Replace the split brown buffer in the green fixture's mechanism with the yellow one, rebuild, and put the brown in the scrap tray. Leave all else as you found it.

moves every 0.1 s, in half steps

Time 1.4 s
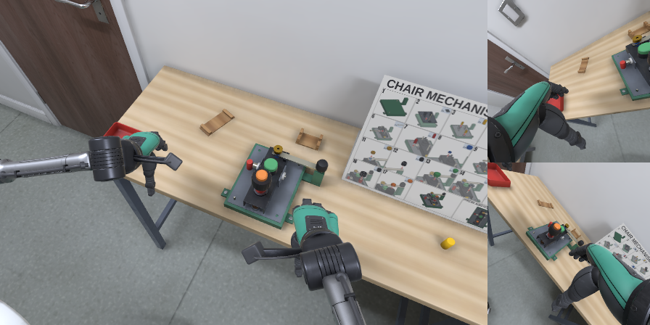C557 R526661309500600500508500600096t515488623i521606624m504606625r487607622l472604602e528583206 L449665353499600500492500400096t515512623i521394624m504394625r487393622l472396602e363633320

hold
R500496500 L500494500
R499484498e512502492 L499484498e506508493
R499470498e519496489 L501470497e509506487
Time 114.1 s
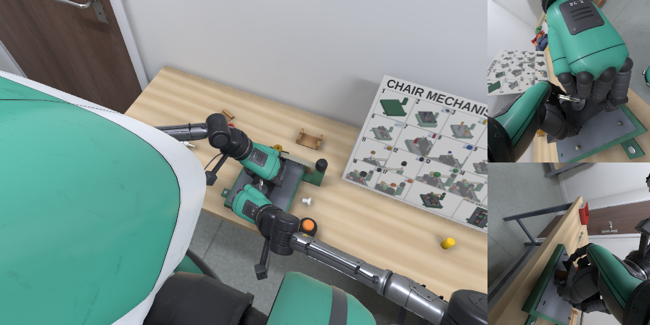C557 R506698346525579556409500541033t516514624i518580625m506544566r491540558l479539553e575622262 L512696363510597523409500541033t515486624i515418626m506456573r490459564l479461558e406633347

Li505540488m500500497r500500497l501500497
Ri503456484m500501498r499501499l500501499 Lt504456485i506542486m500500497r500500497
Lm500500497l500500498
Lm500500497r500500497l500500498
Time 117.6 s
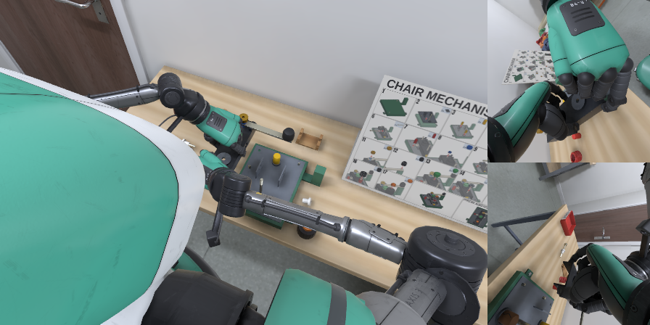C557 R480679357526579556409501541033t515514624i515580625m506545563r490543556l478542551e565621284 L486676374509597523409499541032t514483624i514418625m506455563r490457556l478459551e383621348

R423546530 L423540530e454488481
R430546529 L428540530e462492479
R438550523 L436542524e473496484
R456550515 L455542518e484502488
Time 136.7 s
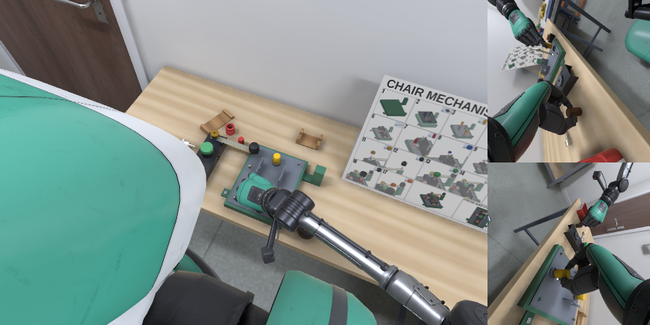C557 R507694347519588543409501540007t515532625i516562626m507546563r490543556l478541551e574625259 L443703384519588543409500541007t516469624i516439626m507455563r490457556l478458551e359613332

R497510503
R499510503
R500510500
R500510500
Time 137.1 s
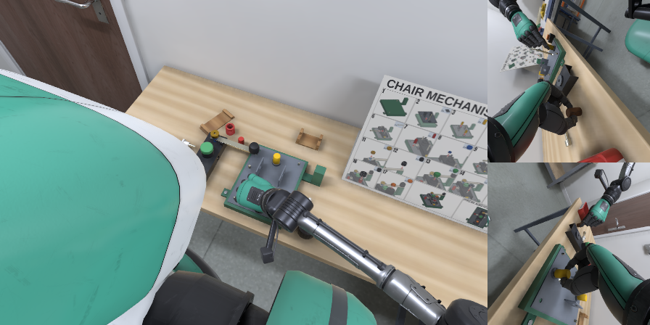C557 R507696348519588543408501540007t515532625i516562626m507546563r490543556l478541551e573626260 L443703384519588543409500541007t516469624i516439626m507455563r490457556l478458551e359613332

R500510500
R500510500
R500510500 Lt501490497
R500500500
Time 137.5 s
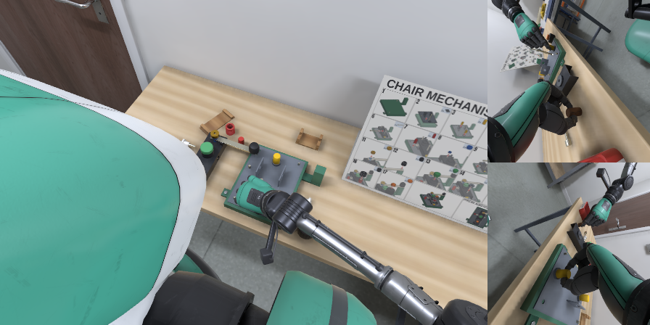C557 R506698348519588543408500540007t515532625i516562626m507546563r490543556l478541551e572626260 L443703384519588543409500541007t516469624i516439626m507455563r490457556l478458551e359613332

hold
hold
hold
hold
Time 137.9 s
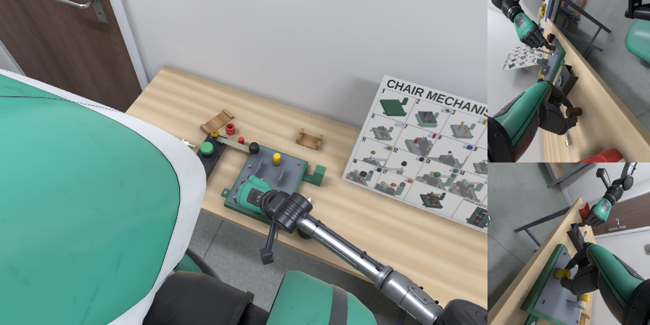C557 R506698348519588543408501540007t515532625i516562626m507546563r490543556l478541551e572626260 L443703384519588543409500541007t516469624i516439626m507455563r490457556l478458551e359613332

hold
hold
R500500500t503512496i501488496
hold
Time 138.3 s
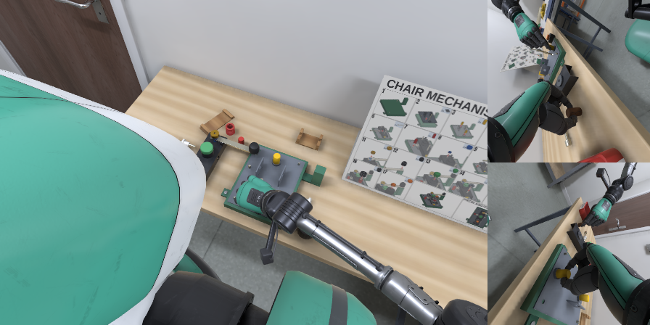C557 R506698348519588543408501540007t515532625i516562626m507546563r490543556l478541551e572626260 L443703384519588543409500541007t516469624i516439626m507455563r490457556l478458551e359613332

hold
Rt501506498i501494498 Lt500495499i500506498
Rt499500500i501500500 Lt500499500i500501500
Rt499499500i500501500 Lt500501500i500499500
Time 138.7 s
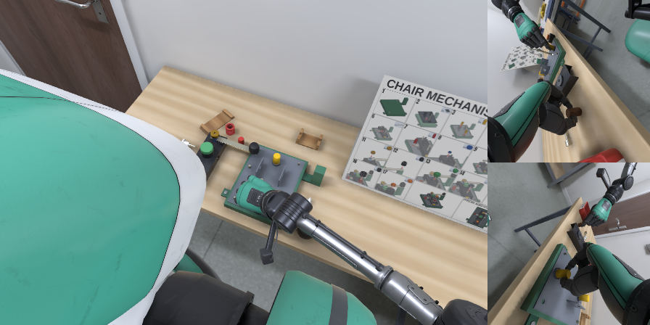C557 R506698348519588543408501540008t516531624i515562626m507546563r490543556l478541551e572626260 L443703384519588543409500541008t515470624i515439626m507455563r490457556l478458551e359613332

Rt500499500i500502500 Lt500501500i500498500
Rt500498500i500502500 Lt500502500i500498500
Rt500497500i500503500 Lt500503500i500497500
Rt500492500i500507500m500498503r500498504l500500502 Lt500509500i500491500m500501504r500502504l501502502
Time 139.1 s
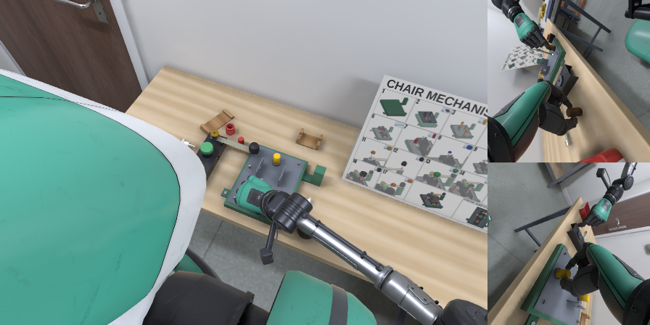C557 R507698348519588543408501540012t515529625i516565626m507546563r490543556l478541551e572626260 L443703384519588543409500541012t515472624i516436626m507455563r490457556l478458551e359613332

Rt500491500i500508500m500499506r500499504l500499503 Li500491500l500501503
Rm500500507r500498507l500498506 Lt500505500m500501508r500502507l501502506
Rm500500506 Lm500501507l500500504
Rm500499505r500500503l500500503 Lm500500506r500500504l500500502
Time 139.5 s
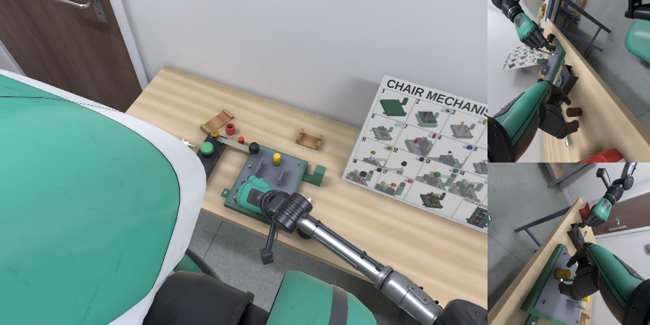C557 R506698348519588543408501540023t515521625i516573626m507544570r490541563l478539557e572626260 L443703384519588543409500541023t515480624i516427626m507457571r490459563l479460556e359613332

Rm500499504r500500502l501500502 Lr500500502l500500502
Rr500500502 Lm500500502r500500502
hold
Rr500500502l500500501 Lr500500501l500500501
hold
R499490498 L499490498
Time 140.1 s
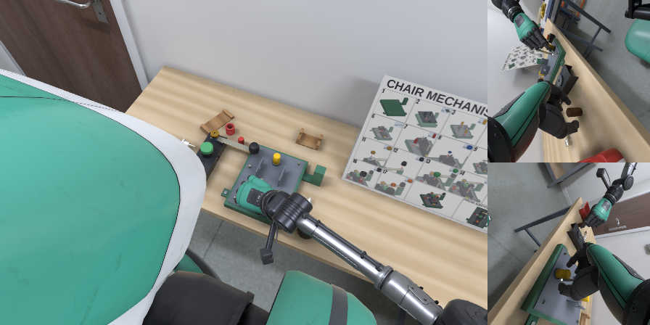C557 R506698348519588543408501540023t515520625i516573626m507543574r490541566l479539559e572626260 L443703384519588543409500541023t515480624i516427626m507457574r490459565l478460559e359613332

R497474493 L498476495l501501501
R491456491 L500458491t500505500i500495499
R482446488502500499500 L508444488498500501500t500511500i500489499
R457452491505500498500 L530446489493500503500t500516500i500484500
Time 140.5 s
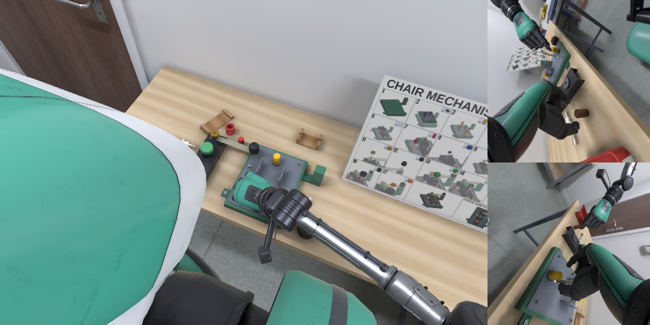C557 R504690346519588543408500540023t515520625i516573626m507543574r490541566l479539559e574624259 L443695382519589543409500541030t515484624i516422625m507457574r490459566l479461560e356608332

R427472498509500496500 L564460496484500507500t500517500i500483500
R404494505513500494500 L590474501476500511500t500512500
R396506513516500493500 L596482505476500511500
R397516519515500494500t500495500i500505500 L585488504480500509500
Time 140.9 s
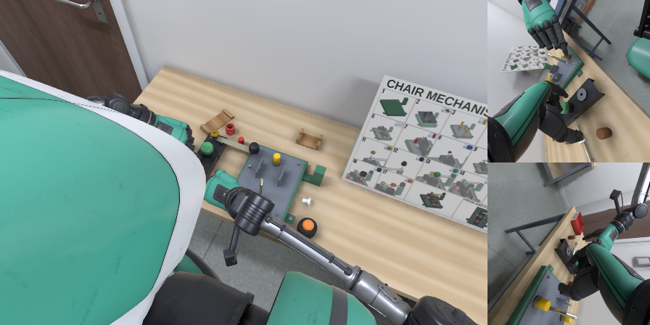C557 R487687347523583551408501540023t515520625i516573626m507543574r490541566l479539559e564635263 L459689381513595530409499541055t515501624i515405625m507457574r490459566l479461560e365614339

R400526527509500496500t500490500i500511500 L563492503485500506500
R407536532505500498500t500485500i500515500 L538494501491500504500
R413540536505500498500t500483500i500517500 L515496500
R427538532e430524535
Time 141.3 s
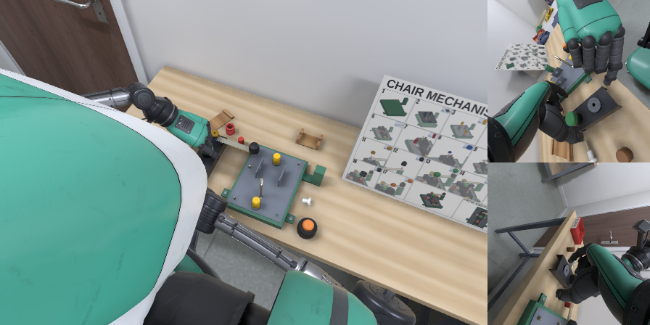C557 R467693354525580555409501541046t515505625i516589626m507543574r490541566l479539559e546645271 L468688381509597522409499541056t515502624i516405625m507457574r490459566l479461560e373618344

R447530524e449512527
R470518516
R487508506t500499500
R497502499503500501500
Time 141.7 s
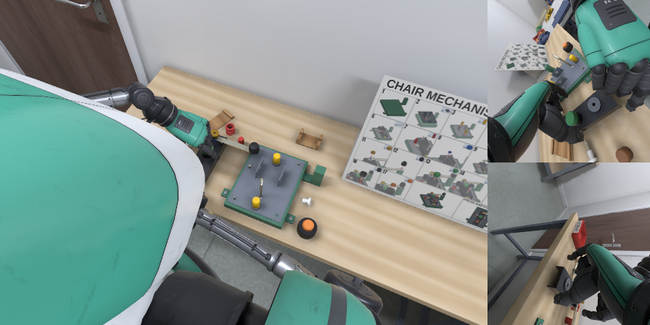C557 R459698358525579555409501541056t515499625i516595626m507543574r490541566l479539559e539647275 L468688382509597523409499541056t515502624i516405625m507457574r490459566l479461560e373618344

R501500497
hold
hold
hold
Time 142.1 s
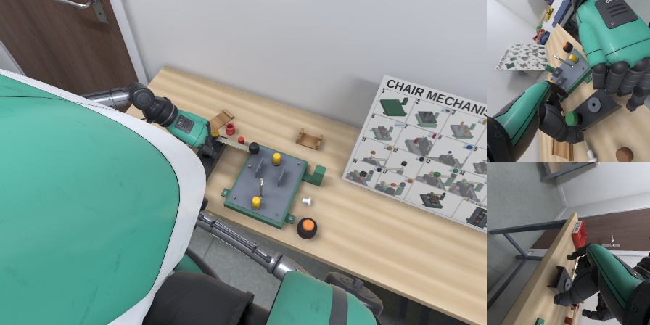C557 R459698358525579556409500541056t515498625i516595626m507543574r490541566l479539559e539647275 L468688381510597523409499541056t515502624i515405625m507457574r490459566l479461560e373618344

R503510507 L500512500
R507522516 L500526500
R510530522 L500542500
R511532524 L502550499
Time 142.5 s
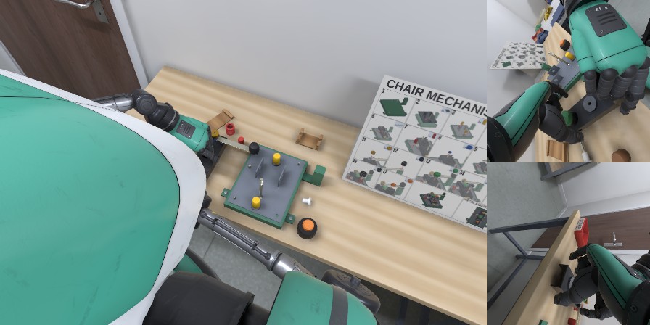C557 R461702361525579556409500541056t515498625i516595626m507543574r490541566l479539559e538647276 L468695382509597522409499541056t515502624i516405625m507457574r490459566l479461560e375620343

R512530521 L500548500e513514501
R509524516 L499538498
R504512509 L500530500
L501526497
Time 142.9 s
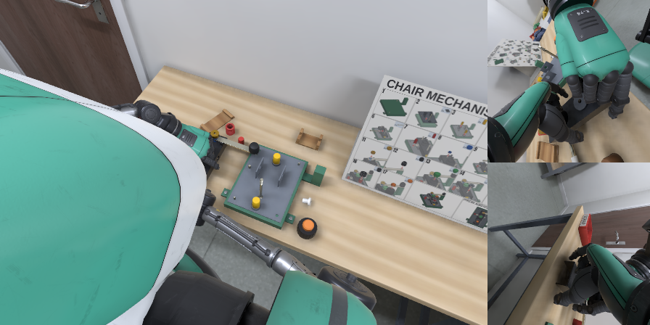C557 R462707364525579556409500541056t515498625i516595626m507543574r490541566l479539559e536647277 L468702382510597522409500541056t515502624i516405625m507457574r490459566l479461560e377623343

L500516500
hold
Lr500500501
hold
Rt500502500i499499500 Lt500496500i499504500
Rt500504500i499497500 L498502501498500501500t500494500i499507500
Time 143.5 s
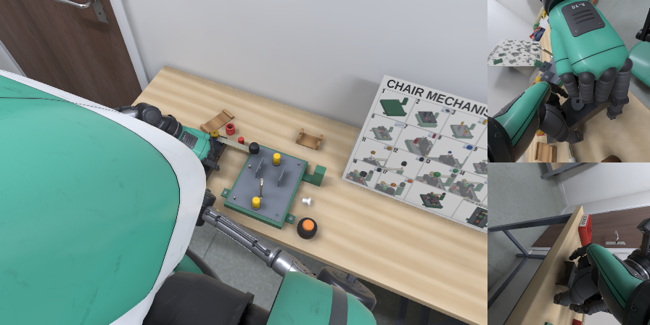C557 R462706364525579556409500541055t515499625i515595626m507543574r490541566l479539559e536647277 L468703381510597523409500541052t515500624i515407625m507457574r490459565l479461560e378624343

Rt500504500
R500500500t500504500i500497500 Lt500495500i500506500
Rt500504500 Lt500495500i501506500
Rt500504500i501498500 Lt500495500i500506500
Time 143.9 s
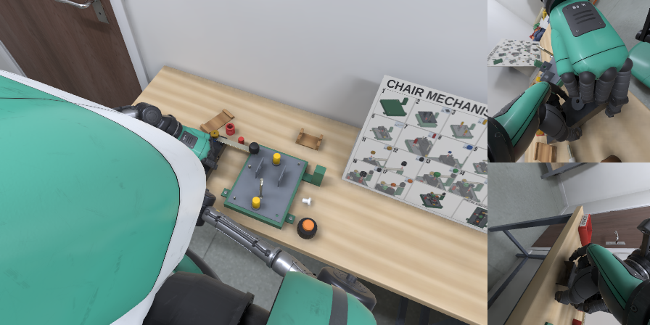C557 R462707364525579556409500541048t515504625i515591626m507543574r490541566l479539559e536647277 L468703381510597522409500541042t515493624i515416625m507457574r490459566l479461560e378624343

R500500500t500504500i500498500 Lt500495500i500506500
Rt500504500i500498500 Lt500495500i500501500
Ri500497500 Lt500496500
Rt500503500 Lt500496500
Rt500503500i500498500 Lt500496500
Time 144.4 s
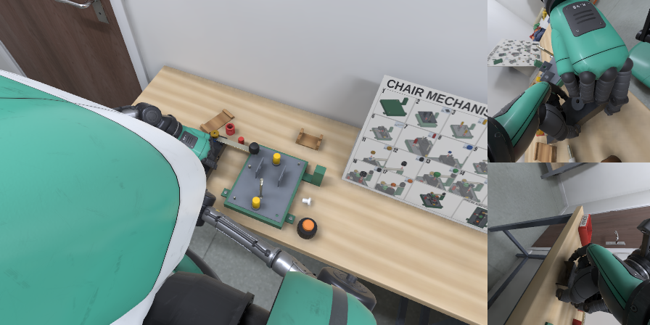C557 R462707364525579556409500541041t515509625i515587626m507543574r490541566l479539559e536647277 L468703381510597522409500541036t515487624i515416625m507457574r490459565l479461560e378624343

Rt500503500i500497500 Lt500501500i500502500
Rt500503500 Lt501485499i501517499m500500499r500500499l500500499
Rt500503500i500497500 Lt502469494i503533494m500500497r500500497l500500497
Rt500503500i500497500 Lt504458487i505542487l501500497
Rt500503500 Lm500500497r500500497
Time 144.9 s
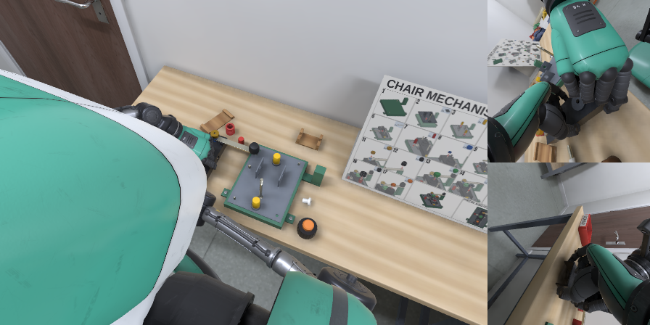C557 R462707364525579556409500541036t515513625i515585626m507543574r490541566l479539559e536647277 L468704381510597522409500541032t515485624i515419625m507457572r490459563l479461557e378624343

Ri500502500 Lt504457486i505543486m500500497r500500497l501499497
Rt501513498i501487499m500500499r500500499l500500499 Lm500500497
Rt502529494i503471495m500500497r500500497l500500497 Lm500500497r500500497l500500498
Rt503540487i504458488l501500497 Lm500500497r500500497l500500498
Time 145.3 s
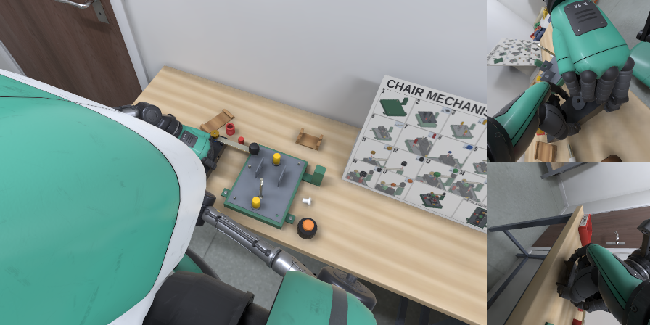C557 R462707364525579556409500541033t515516624i515583626m507544573r490541565l478539558e536647277 L468703382510597522409500540032t516484625i518419626m507457568r490459560l479460554e378624343

Rm500500497r500500497
Rt503542486i505457487m500500497r500500497l501501498 Li502544485m500500497r500499498l500499498
R501498502500500500500m500500497l501501498
Rt504541486m500500497r500500497l500500498
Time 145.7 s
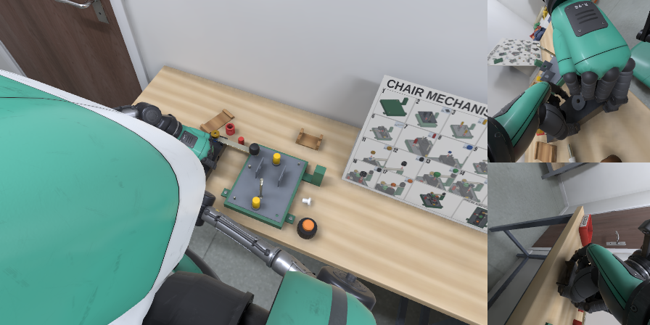C557 R462707364525579556408501540031t515517624i513583625m507544568r490541561l479540555e536647277 L468703382510597522409500541032t515484625i517419625m507457564r491459557l479460552e378624343

Rm500500497r500500497l500500498 Lm500499498r499499499l500499499
R501494502 L499500498
R500480500i507456487m500500497r500501497l500501498 L499484498
R500462500 L499464498t505458486m500499500r500499499
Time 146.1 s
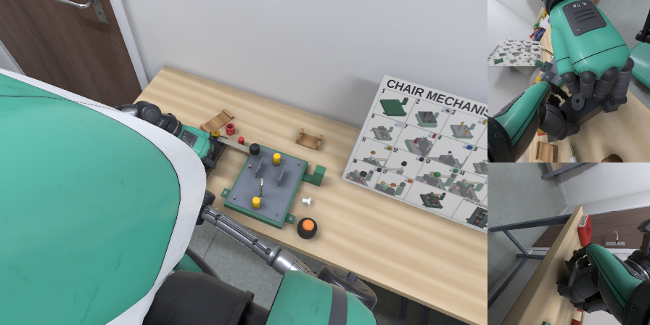C557 R462704364525579556408500540031t515517624i513583625m507544565r490541558l479541552e537647277 L468702382509597522409500541032t515484625i517418625m507455563r490458557l478459551e378623343

R504440498 L501440497
R510428498m500501498r499501499l500501499 L509420496
R528426490 L526412489
R547432483 L545414478
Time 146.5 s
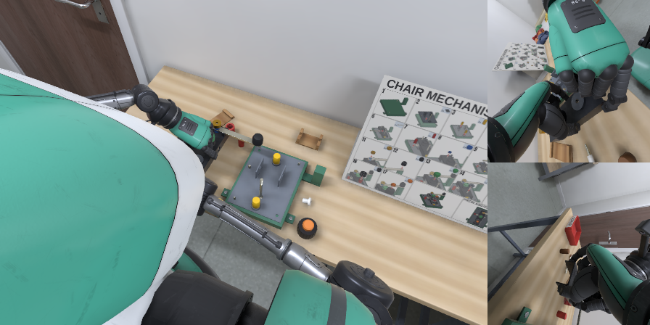C557 R465690363525579556408500540032t515517624i514583625m507545563r490542557l478542551e543644278 L471687380509597522409499541033t516485625i517419625m507455563r490457556l478459551e375619344

R567442474 L566426471
R578448470e575464471 L577438466
R584452467 L582446463
R584454467t502541485r500501499 L582446463
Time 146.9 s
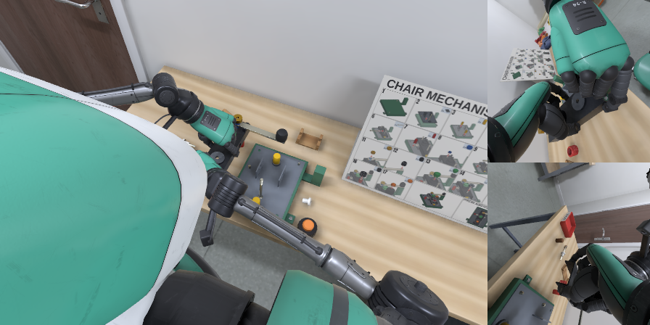C557 R481678356525579556408500540032t516517624i514583625m507545562r490542556l478542551e557637272 L487676374509597522409499541033t515485625i517419626m507455563r490457556l478459551e382619348

R582464468 L580454462e554504524
R579474467 L578464463e558506522
R578484470 L578476463e562510516
R575496471 L574488465e561514510
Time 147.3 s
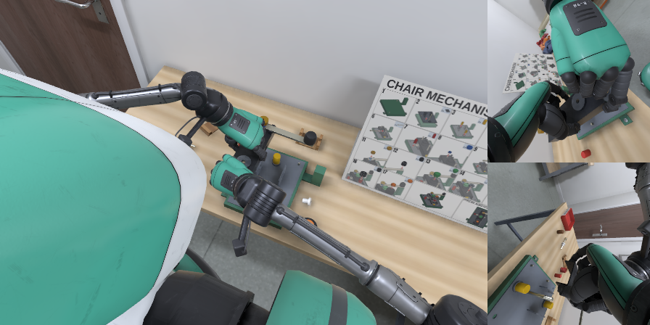C557 R497673349525579556409500540032t516517624i514583625m507545562r490543556l478542551e570629261 L503671367509597522409499541033t515485625i517419625m507455563r490457556l478459551e394621353

R564514476 L561506471e552514503
R547532482 L544522476e539518498
R528540490t501541486i507456486 L526532484t507458485e524516494
R515540495 L513532490
